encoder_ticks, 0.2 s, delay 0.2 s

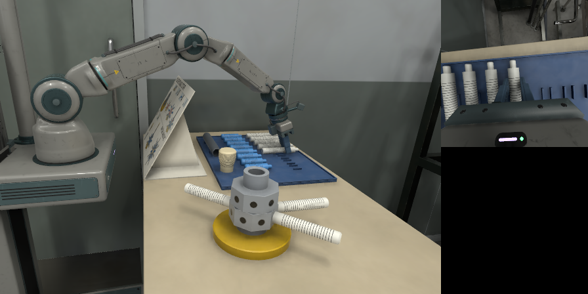R joints -8 62 4 61 -11 39 18, 793 109 26, 34 -1 -94, -2 -100 0, 23. Torso joints 554. Base. Camera 273 -850 391, 25 91 -33, 97 -25 4
1959,2748,2090,2743,1921,2488,2252,23,554,0,0,2048

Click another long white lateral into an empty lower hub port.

1969,2722,2098,2753,1923,2502,2235,0,553,0,0,2048
